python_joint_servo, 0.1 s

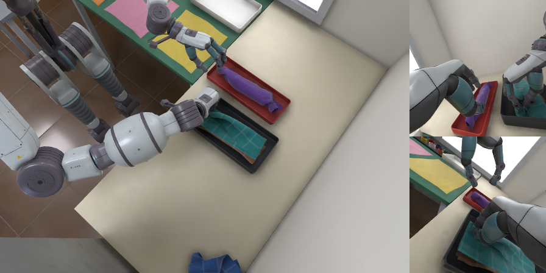R joints 46 16 -69 93 64 -57 -33, 487 216 41, -1 10 -99, -4 99 10, 0, tips 22 53 151, 30 71 154, 6 67 153. L joints -26 55 -17 136 -43 -60 104, 418 328 134, 59 0 -81, -73 -41 -54, 44, tips 22 -26 153, 30 -90 155, 6 -91 154. Torso joints 569. Base. Camera 784 -165 1047, -21 27 -94, 78 63 0
right.servo_j([0.802, 0.282, -1.196, 1.622, 1.125, -0.988, -0.578])
right.gripper.move(0.000)
right.move_thumb(0.022, 0.053, 0.151)
right.move_index(0.030, 0.071, 0.154)
right.move_middle(0.006, 0.067, 0.153)
left.servo_j([-0.451, 0.956, -0.299, 2.374, -0.750, -1.039, 1.817])
left.gripper.move(0.044)
left.move_thumb(0.022, -0.026, 0.153)
left.move_index(0.030, -0.090, 0.155)
left.move_middle(0.006, -0.091, 0.154)
torso.move(0.569)
base.move(0.000, 0.000, 0.000)

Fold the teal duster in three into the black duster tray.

right.servo_j([0.800, 0.278, -1.198, 1.613, 1.123, -0.984, -0.582])
right.move_thumb(0.023, 0.064, 0.147)
right.move_index(0.029, 0.060, 0.150)
right.move_middle(0.006, 0.066, 0.152)
